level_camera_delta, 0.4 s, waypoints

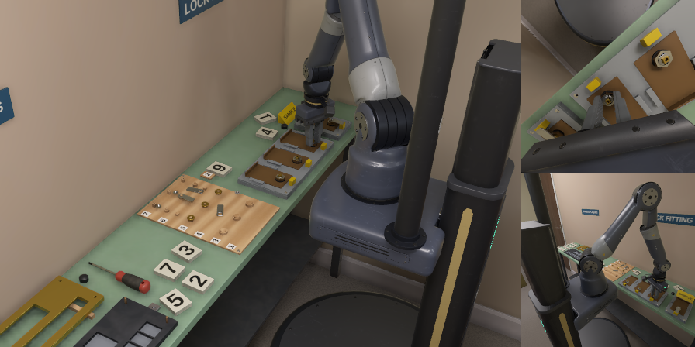R 173 979 1605, 1 100 -1, -78 0 -62, 21. Base. Camera 1008, 1 57 82, 100 -2 0

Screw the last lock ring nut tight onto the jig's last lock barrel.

R500500500500501500511
